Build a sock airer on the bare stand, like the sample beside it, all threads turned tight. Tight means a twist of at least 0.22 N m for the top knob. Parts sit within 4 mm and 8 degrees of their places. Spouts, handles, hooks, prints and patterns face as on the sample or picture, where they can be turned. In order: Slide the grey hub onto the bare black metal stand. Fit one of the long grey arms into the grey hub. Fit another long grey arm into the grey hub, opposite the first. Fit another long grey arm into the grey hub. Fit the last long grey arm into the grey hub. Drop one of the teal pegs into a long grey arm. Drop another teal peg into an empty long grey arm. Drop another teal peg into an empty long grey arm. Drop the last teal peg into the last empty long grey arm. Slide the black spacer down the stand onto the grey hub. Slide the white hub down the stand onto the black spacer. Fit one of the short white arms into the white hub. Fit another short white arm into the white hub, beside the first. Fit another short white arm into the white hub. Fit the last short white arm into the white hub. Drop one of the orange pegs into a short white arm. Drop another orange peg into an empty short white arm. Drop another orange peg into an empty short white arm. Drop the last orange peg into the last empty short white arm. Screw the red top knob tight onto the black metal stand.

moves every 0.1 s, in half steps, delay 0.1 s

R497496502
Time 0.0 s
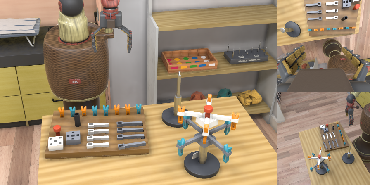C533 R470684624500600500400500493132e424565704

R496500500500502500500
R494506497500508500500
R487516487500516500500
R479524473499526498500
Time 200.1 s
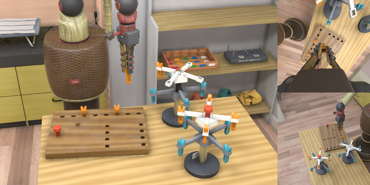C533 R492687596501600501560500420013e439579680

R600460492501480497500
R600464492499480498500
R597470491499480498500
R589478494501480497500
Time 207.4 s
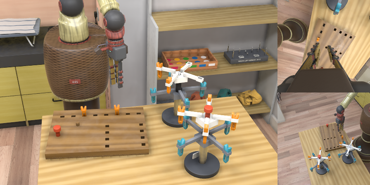C533 R475708599502600501549500413029e435581678

R399548518499524503500
R400548520499524503500
R406550518499524503500
R415548518499524503500
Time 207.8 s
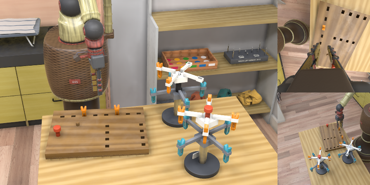C533 R453719602501600501533500405029e427581677

R434546514498524501500
R451544511498524501500
R469540507501520502500
R482534506501514502500
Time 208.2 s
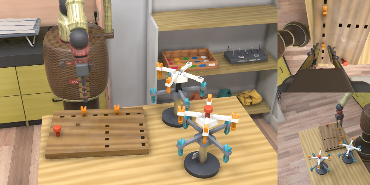C533 R438730605501600500515500401030e422584674

R494524501498508501500
R497516502
R498506504
hold
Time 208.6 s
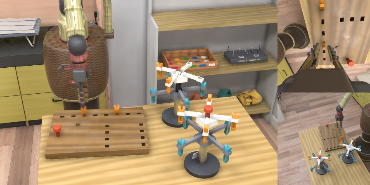C533 R436737605500600500508500400029e421587671

Re503500482
hold
hold
hold
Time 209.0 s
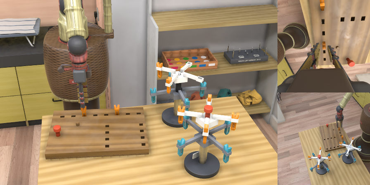C533 R436737605500600500508500400029e422587670

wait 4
R498498501
hold
R499498503
hold
hold
R498510501
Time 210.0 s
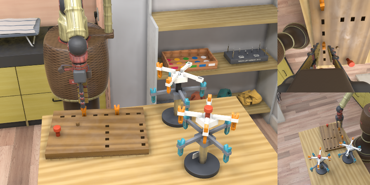C533 R436737605500600500508500400029e422587670

R500524500500500500480
R501530502
R500524500
R498514504
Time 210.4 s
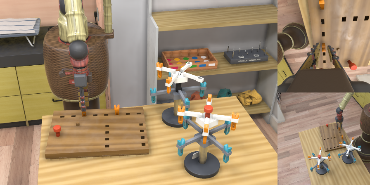C533 R437742605500600500508500400029e423589667

R498502504
hold
hold
hold
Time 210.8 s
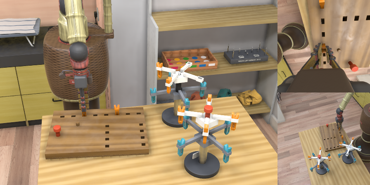C533 R437744605500600500508500400014e423591666

hold
R498484501
R497470502
R497452502
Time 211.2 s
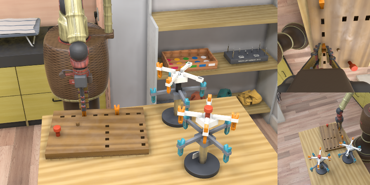C533 R437742605500600500508500400013e423590667

R499442503
R505432501500498500500
R515430505503494501500
R538424510501488502500
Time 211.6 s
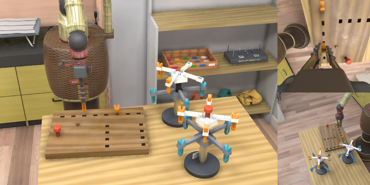C533 R438730605500600500509500400013e422584673

R559424514500484500500
R572428520500482500500
R578430519502482499500
R581432519502484499500
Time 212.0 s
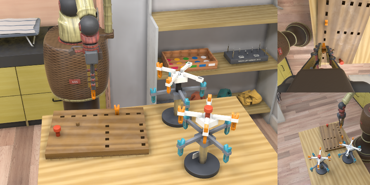C533 R451714609499600499521500402013e425577683

R581432519502484499500
R582434521500484500500
R584432520500484500500
R585432522502484499500
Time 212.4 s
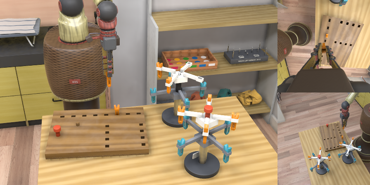C533 R469700613498600499532500405013e429573690

R584434520502484499500
R584438520502484499500
R587440521499484498500
R588442523499484498500
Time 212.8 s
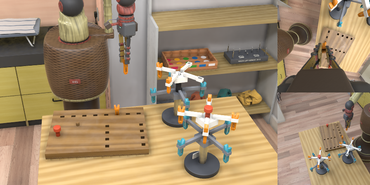C533 R488687617498600500544501410013e434571694

R589442524500484500500
R590448523502482499500
R595456523501482497500
R598466524499482498500
